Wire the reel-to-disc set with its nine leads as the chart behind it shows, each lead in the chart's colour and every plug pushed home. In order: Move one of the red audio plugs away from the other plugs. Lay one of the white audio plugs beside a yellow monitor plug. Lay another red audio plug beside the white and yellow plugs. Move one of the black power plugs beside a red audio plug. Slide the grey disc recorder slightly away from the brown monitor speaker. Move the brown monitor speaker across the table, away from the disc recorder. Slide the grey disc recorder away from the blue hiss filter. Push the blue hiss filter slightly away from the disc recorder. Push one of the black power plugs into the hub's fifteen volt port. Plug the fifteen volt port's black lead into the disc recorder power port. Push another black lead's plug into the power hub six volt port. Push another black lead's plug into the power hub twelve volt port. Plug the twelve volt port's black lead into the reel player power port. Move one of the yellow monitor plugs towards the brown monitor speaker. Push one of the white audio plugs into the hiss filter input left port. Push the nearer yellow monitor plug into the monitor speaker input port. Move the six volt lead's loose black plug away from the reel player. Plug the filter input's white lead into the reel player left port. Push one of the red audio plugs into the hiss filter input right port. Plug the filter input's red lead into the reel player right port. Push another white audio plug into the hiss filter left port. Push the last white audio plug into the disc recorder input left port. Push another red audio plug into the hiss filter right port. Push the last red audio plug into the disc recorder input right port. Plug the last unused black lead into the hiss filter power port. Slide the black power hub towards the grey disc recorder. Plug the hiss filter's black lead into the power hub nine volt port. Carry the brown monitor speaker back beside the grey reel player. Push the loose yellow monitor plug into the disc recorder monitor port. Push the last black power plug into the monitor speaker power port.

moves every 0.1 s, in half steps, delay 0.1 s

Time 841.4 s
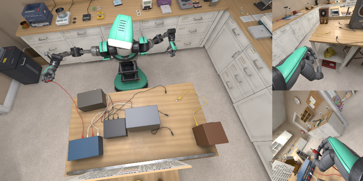C565 R329697359545516412410509456000t521535606i519556608m506546562r490544556l478542550e327742476 L572747460464587467434501575017t517476606i517430608m506457575r490460566l479461560e554771545

R531588552533502510500
R533590551533504510500
R533588551532504508500
R532588549532502508500
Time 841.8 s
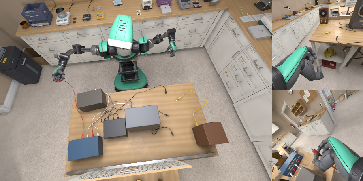C565 R336719372539540417408513463000t521535606i519556608m506546562r490544556l478542550e328745491 L572747460464587467434501575017t517476606i517430608m506457575r490460566l479461560e554771545

R534588548532502508500e507508536
R538588547532502508500
R547582536533502505500
R557580525533502505500
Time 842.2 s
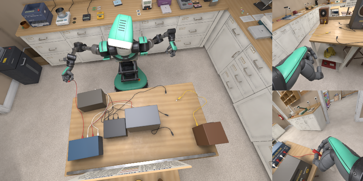C565 R343738382535559427407516468000t521535606i519556608m506546562r490544556l478542550e330745498 L572747460464587467434501575017t517476606i517430608m506457575r490460566l479461560e554771545

R569576513532500503500
R577572506531500502500
R580570502531500502500
R578570499531500502500t501523485i506478482
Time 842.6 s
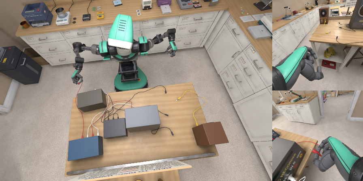C565 R359754385533574442406520473000t521535606i519556608m506546562r490544556l478542550e328742491 L572747460464587467434501575017t517476606i517430608m506457575r490460566l479461560e554771545

R570570491530498500500
R562566482531498497500
R547556473529498496500t501521486i505479483
R533544466522500495500t500517490i504482487m500500499r500500499
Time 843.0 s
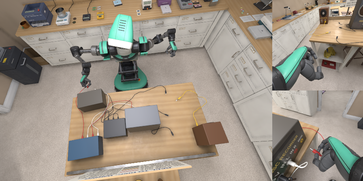C565 R371767383534584457406526476000t521535606i519556608m506546562r490544556l478542550e327741477 L572747460464587467434501575017t517476606i517430608m506457575r490460566l479461560e554771545

R519528468514500496500t499513493i503486491m500500498r499501498l500501499
R511514475t499510495i503489493m500500499r499500499l500500499
hold
R501500497m500500501l500499501
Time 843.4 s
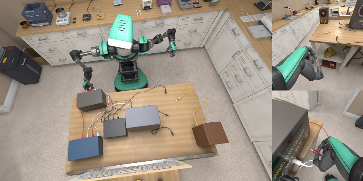C565 R374773377535587465407529479001t519535606i518556608m506546561r489544555l478542550e329743465 L572747460464587467434501575017t517476606i517430608m506457575r490460566l479461560e554771545

hold
hold
hold
L490488493500502500500t500498500i500502500
L477472486500504500500t500497499i501505498m500500499r500500499l500500499
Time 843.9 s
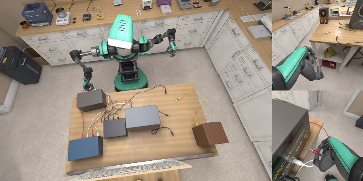C565 R374773377535587465407529479001t519535606i519556608m506546562r489544555l477542550e329743464 L571747460464587467434501575017t517476606i517430608m506457575r490460566l479461560e554771545

L460452474502508499500t499501500i500502500r500500501l500499500
L445438465501512497500t500499499i501503499r500500501
L436436458501512497500t500500501i500499501l500500501e565444450
L428446455502512499500t500499500m500500501e564448441
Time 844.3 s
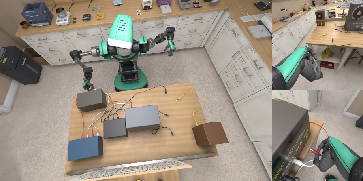C565 R374773377535587464407529479001t519535606i519556608m506546562r489544555l477542550e329743465 L564738455463588470438501578014t517475606i517434607m506457574r490460566l479461559e562764541

L421464449502514499500
L415482446502514499500
L410496443502514499500
L409500442499514498500e537456425
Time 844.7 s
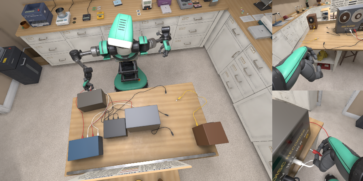C565 R374773377535587464407529478001t519535606i519556608m506546562r489544555l477542550e329742465 L548730445462589475446500584014t517473606i518433608m506457575r490460567l479461560e574752529

L409500442499514498500e539462411
L409500442500514500500
L409498442500514500500
Rt499510495r500500501 L409500442499514498500
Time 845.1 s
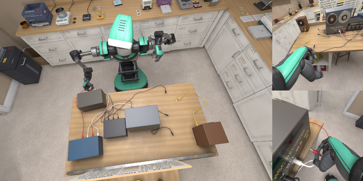C565 R374773377535587464407529479001t519535606i519556608m506546562r489544555l477542550e329743465 L526730430461590481456500590014t517473606i518433608m506457575r490460567l479461560e583741504

L409498442499514498500
L409498442500512500500
L409498442500512500500
L407500442499514498500
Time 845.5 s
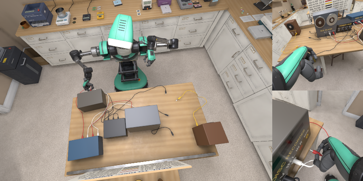C565 R374773377535587464407529479001t518535606i519556608m506546562r489543556l477542551e329743465 L509730419460590484463500593014t517473606i518433608m506457575r490460567l479461560e582735482

L407498442499514498500e455472388
L407498442499514498500e450472402
L409498442497514499500e444474413
L409500442497514499500e438480418
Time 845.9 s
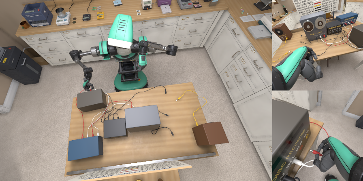C565 R374773377535587464407529479001t518535606i519556608m506546562r489543556l477542551e329742465 L489730407461591489473500596014t517473606i518433608m506457575r490460567l479461560e573729457

L408498440500512500500e432478425
L409496442500512500500
L409496442499514498500
L409500442499514498500
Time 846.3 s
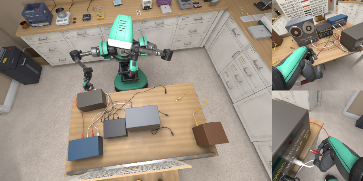C565 R374773377535587464407529479001t518535606i519556608m506546562r489543556l477542551e329743464 L470730395461592493482499598014t517473606i518433608m506457575r490460567l479461560e559724441

L408498440497514499500
L408498440497512499500
L408498440498512501500e417486464
L408498440500514500500
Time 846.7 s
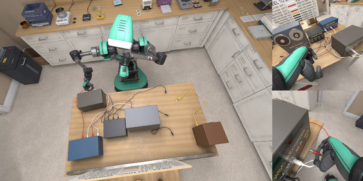C565 R374773377535587465407529479001t518535606i519556608m506546562r489543556l477542551e329743464 L450730382463593497492500600014t517473606i518433608m506457575r490460567l479461560e542722429

L410496439497514499500
L409498437497514499500
L409500437497512499500
L410506439497512499500e400492496
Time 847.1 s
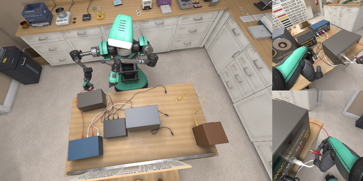C565 R374773377535587464407529479001t518535606i519556608m506546562r489543556l477542551e329743464 L431730370464593501502499600014t517473606i518433608m506457575r490460567l479461560e522720424

Re500500500 L412516443497512499500e400484507
L417526445498512501500e400482516
L431538452498510501500e414492518
L450540461498508501500e432506514
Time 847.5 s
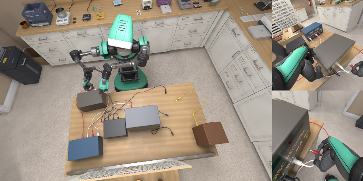C565 R374773377535587465407529479001t518535606i519556608m506546562r489543556l477542551e329743464 L412734358466594505511499599014t517473606i518433608m506457575r490460567l479461560e499718425

L474534474
L490524487
L502512495
L504502498498500501500
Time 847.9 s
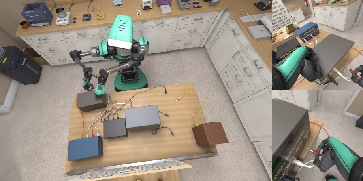C565 R374773377535587464407529478001t518535606i519556608m506546562r489543556l477542551e329743464 L405742353467594506515499599014t517473606i518433608m506457575r490460567l479461560e489720426

L502498499
hold
L500500500
L501504502
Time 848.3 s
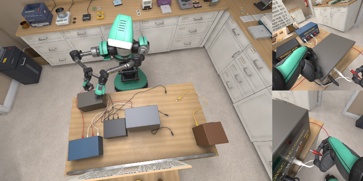C565 R374773377535587464407529478001t518535606i519556608m506546562r489543556l477542551e329743464 L405742353466594505515500599014t517473606i518433608m506457575r490460567l479461560e490720426

L501510502
L500514500
L502514499
L502512499
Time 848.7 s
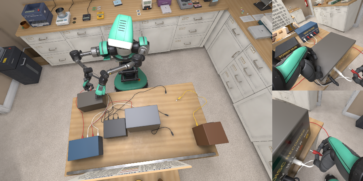C565 R374773377535587464407529478001t518535606i519556608m506546562r489543556l477542551e329743464 L405744353466594505515500599014t517474606i518433607m506457575r490460567l479461560e491721425

L502516499
L500518500i499500501
L500520500t500501502i499500501
hold
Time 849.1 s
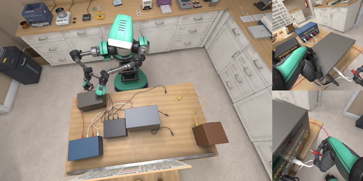C565 R374773378535586464407529478001t518535606i519556608m506546562r489543556l477542551e329743465 L405745353466594504515501599013t517473605i518432607m506457575r490460567l479461560e492721425

hold
hold
R503500492504500500500 Lt499502503i498500502
R504498485512498501500 L501522497
R507498475519496505500 L501522497t499503503
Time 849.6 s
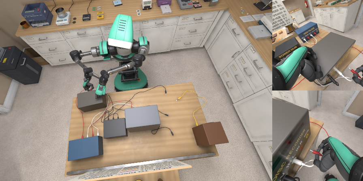C565 R375773377535587466407530479001t518535606i519556608m506546562r489543556l477542551e329743463 L405745353466594504515501599013t517472605i517432607m506457575r490460567l479461560e492721425

R509498470522496506500 L501522497i499501502
R508498473519498505500t501512494i503487491l501500500
R506498480514498503500t501510495i503488492e514494463
L500520500t499503503
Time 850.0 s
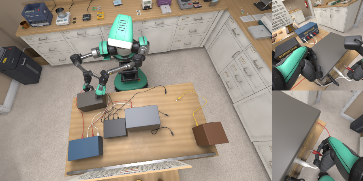C565 R376772372533592481406529481001t518535606i519556608m506546562r489543556l478542551e333744450 L405744353466594505516501599013t518473606i517433607m506457575r490460567l479461560e492721425

R500498496503500501500
Lt499504503
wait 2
Lt498504503
Lt498505503
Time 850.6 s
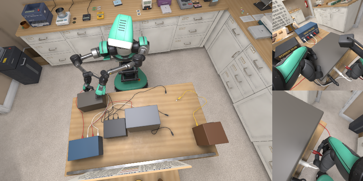C565 R376772372533593482406529481001t518534606i519556608m506546562r489543556l478542551e334743450 L405744353466594505515501599013t518473606i517433608m506457575r490460567l479461560e492721425

R500502496
hold
Li499499502
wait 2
R500500496 Lt498506504
R502502490500498500500
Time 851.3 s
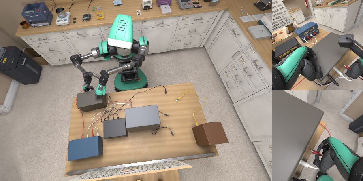C565 R376772372533593482406529481001t518534606i519556608m506546562r489543556l478542551e334743450 L405744353466594505515501599013t517473606i517433608m506457575r490460567l479461560e492721425

R503502488498496501500
R501502488
R502500490
R502500490 Lt498507503
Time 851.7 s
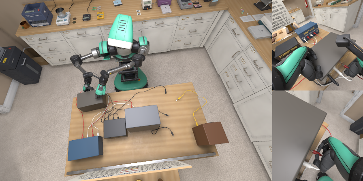C565 R377772370533593482407529479001t518534606i519556608m506546562r489543556l478542551e334743449 L405744353466594505515500599013t517473606i517433608m506457575r490460567l479461560e492721425

R502500490
R501500488 Lt497507503
R503502488
Rt500513493i503486490 Lt497507503
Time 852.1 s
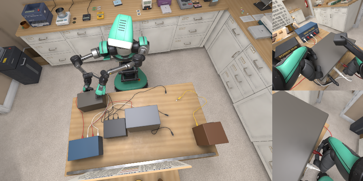C565 R377772368533593482407529479001t518534606i519556608m506546562r489543556l478542551e335743447 L405744353466594505515501599013t517473606i517433608m506457575r490460567l479461560e492721425

R501502497t502516492i504484488 Lt497507502
Rt502518490i504482486 Lt499502500i500502500m500500499r500500499l500500499
Lt500498499i501504498m500500497r500500497l500500498
Lt500495499i501506498l501500497
